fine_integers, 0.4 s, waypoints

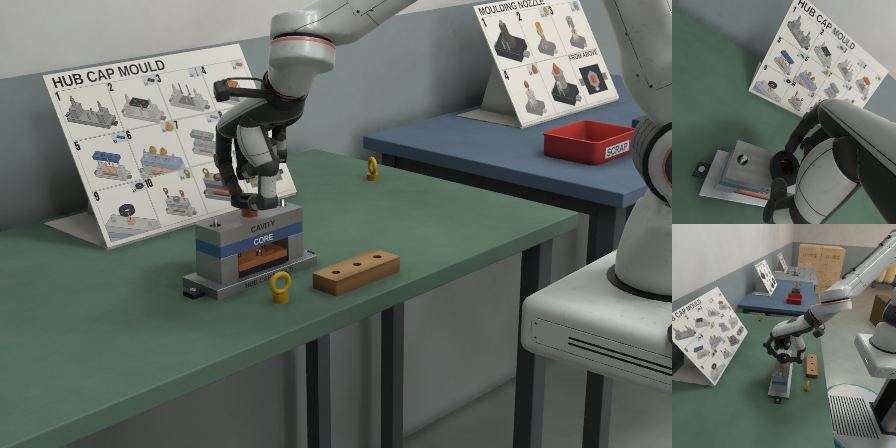R 597 282 114, 1 0 -100, 95 -30 1, 27, tips 24 34 155, 24 99 157, 9 64 89, -15 61 79, -31 60 72. Base. Camera -550 1365 608, 63 -71 -32, -75 -67 -1
59691,28168,11351,25288,18512,199,2661,2421,3372,15514,2400,9934,15655,926,6390,8896,-1478,6112,7933,-3144,5962,7213,0,0,0

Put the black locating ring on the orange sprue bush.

59815,27990,11215,25284,18337,320,1117,2443,4987,14911,2591,8341,14973,928,6393,8888,-1513,6162,7891,-3079,5953,7215,-11,-5,1
